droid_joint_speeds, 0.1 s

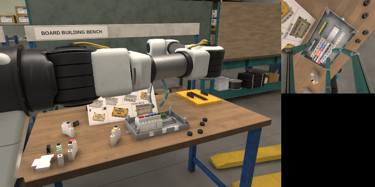R joints 80 84 -74 79 -93 92 -9, 463 -593 140, 3 -1 -100, -100 -6 -3, 65, tips 0 -72 200, 19 11 200, -19 11 199. Torso joints 380. Base. Camera -373 -204 497, 89 -33 -30, -35 -93 -3

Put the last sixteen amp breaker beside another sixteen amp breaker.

[-0.04, -0.29, 0.05, 0.39, -0.06, 0.06, 0.35, 0.63, 0.000, 0.000, 0.000, 0.000, 0.000, 0.000, 0.000, 0.000, 0.000, 0.000, 0.000, 0.000, 0.00]
